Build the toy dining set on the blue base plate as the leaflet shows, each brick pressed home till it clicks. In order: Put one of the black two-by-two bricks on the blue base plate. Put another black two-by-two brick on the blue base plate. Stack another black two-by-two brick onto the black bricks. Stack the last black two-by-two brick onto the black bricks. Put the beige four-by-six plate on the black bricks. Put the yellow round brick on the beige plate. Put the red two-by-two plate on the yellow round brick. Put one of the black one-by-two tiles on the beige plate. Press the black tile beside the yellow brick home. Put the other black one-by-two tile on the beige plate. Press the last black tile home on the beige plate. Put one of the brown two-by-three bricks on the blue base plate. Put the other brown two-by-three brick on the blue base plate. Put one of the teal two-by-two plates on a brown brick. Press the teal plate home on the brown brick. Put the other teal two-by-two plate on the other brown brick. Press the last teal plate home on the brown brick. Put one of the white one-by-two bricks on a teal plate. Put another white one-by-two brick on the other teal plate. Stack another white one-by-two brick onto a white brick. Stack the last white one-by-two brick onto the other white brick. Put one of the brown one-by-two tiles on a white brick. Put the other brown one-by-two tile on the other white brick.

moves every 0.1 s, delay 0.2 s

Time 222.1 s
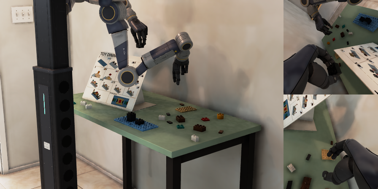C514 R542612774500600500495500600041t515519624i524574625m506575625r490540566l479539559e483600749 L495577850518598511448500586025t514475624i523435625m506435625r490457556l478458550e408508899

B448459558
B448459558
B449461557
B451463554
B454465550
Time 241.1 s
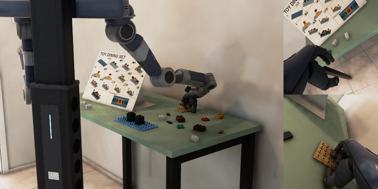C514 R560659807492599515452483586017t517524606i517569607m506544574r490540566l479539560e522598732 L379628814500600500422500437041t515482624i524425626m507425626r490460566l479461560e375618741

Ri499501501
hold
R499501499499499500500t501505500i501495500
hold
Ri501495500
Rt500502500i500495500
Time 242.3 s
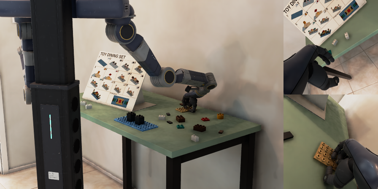C514 R560659807492599514451484586012t517528606i518565607m506544572r490540564l479539558e522598732 L379628814500600500422500437041t515482624i524425626m507425626r490460566l479461560e375618741

Rm500500497r500500497l500500498
R499499499m500500497r500500497l500500498
R499495499
R498490498t500504498m500500497r500501497l500501498
R496484496500497500500
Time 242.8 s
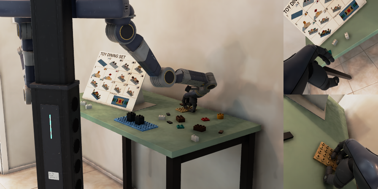C514 R560659807492599514452484586011t517528607i518564608m506544567r490540560l479540554e522598732 L379628814500600500422500437041t515482624i524425626m507425626r490460566l479461560e375618741

R492482493500494500500m500500497l500501498
R485482489500489500500m500501498r499501499
R479484484500485500500
R477487482500483500500
R476490481500481500500r500501499
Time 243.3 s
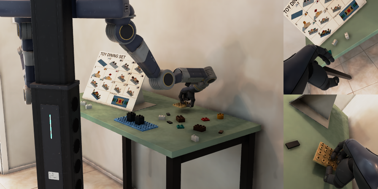C514 R555651803490599513441484579011t517528607i518564608m506544563r490541557l478541551e521600729 L379628814500600500422500437041t515482624i524425626m507425626r490460566l479461560e375618741

R476492481500481500500
R476493481500482500500
R476495481499482501500
R476495482499481501500
R475496482500481500500
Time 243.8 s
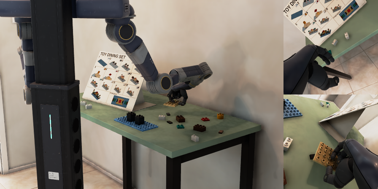C514 R542646792487599509417484554011t517528607i518564608m506545563r490542556l478541551e518604725 L379628814500600500422500437041t515482624i524425626m507425626r490460566l479461560e375618741

R475496481500482500500
R476496481499482501500
R476497482500482500500e499503492
R476497482500482500500e507499483
R476497481500482500500e514495480
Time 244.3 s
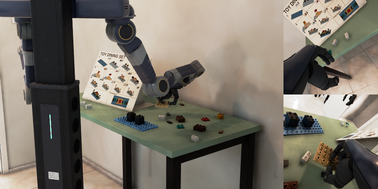C514 R528644782485599503404485521011t517528607i518564608m506545563r490542556l478541551e514607723 L379628814500600500422500437041t515482624i524425626m507425626r490460566l479461560e375618741

R476498481500482500500e515494481
R476499481499482501500e514493484
R476499481499481501500e513493487
R476499481500481501500e511493489
R475500481500482500500e510493491
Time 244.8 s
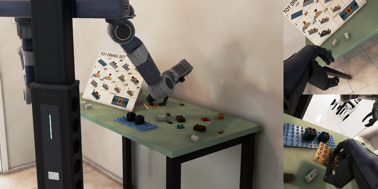C514 R514643771485599497403485482011t517528607i518564608m506545563r490542556l478541551e521604711 L379628814500600500422500437041t515482624i524425626m507425626r490460566l479461560e375618741

R475500482500482500500e508494494
R476500482499482500500e507495496
R477500482499483501500e509493498
R479501484500484501500e510491499
R482503486500487500500e509492500
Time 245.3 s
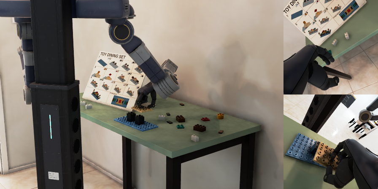C514 R501644762487599492413485453011t517528607i518564608m506545563r490542556l478541551e525602708 L379628814500600500422500437041t515482624i524425626m507425626r490460566l479461560e375618741

R488505490500492500500e507494501
R494505495500495500500e505496502
R498503498e502498502
Re500499501
hold
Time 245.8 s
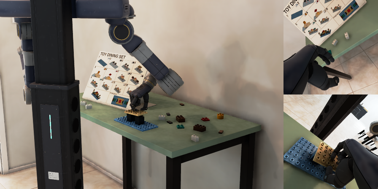C514 R495646757489599490423485438011t517528607i518564608m506545563r490542556l478541551e529598707 L379628814500600500422500437041t515482624i524425626m507425626r490460566l479461560e375618741

R499499499
R499499499500502500500
R499499499502506500500e504497492
R499500499504509500500e507494487
Re506493492
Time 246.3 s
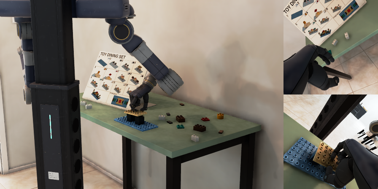C514 R494646757488599492421486441011t517528607i518564608m506545563r490542556l478541551e529597706 L379628814500600500422500437041t515482624i524425626m507425626r490460566l479461560e375618741

R499500499e506493499
R499502499e506494501
R500504499e506495501
R500506500e505495502
R499510499e504496502
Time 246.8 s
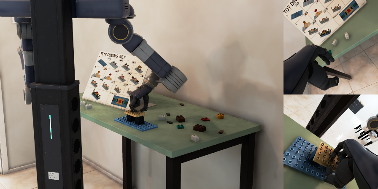C514 R494647757488599494418487444011t517528607i518564608m506545563r490542556l478541551e532595704 L379628814500600500422500437041t515482624i524425626m507425626r490460566l479461560e375618741

R499514499e503497502
R500517499e501499502
R500516499e499501501
R500512499e499502500
R500504499e500501499
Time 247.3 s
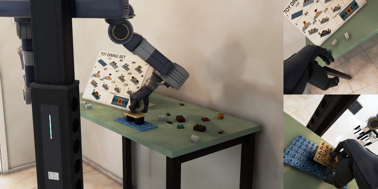C514 R494649757486599494418485444012t517528607i518565605m506545563r490542556l478541551e535591705 L379628814500600500422500437041t515482624i524425626m507425626r490460566l479461560e375618740

R500498499501501498500e501499498
R500497499
hold
hold
R499500499500500500500
